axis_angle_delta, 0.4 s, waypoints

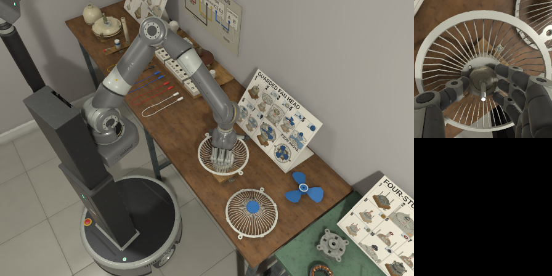R 353 -399 134, 0 0 -100, -88 -47 0, 51, tips 0 -37 176, 30 29 178, 0 37 178, -30 31 177. Base. Camera -333 -897 1388, 45 39 -80, 65 -76 0

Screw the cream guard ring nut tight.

position: 0.0 0.0 -0.1; rotation: 0.00 0.00 -1.00 49.7; gripper: 3.6; thumb: 0.0 0.4 -0.1; index: 0.0 0.1 0.0; middle: 0.0 -0.6 -0.1; ring: 0.0 0.0 0.0
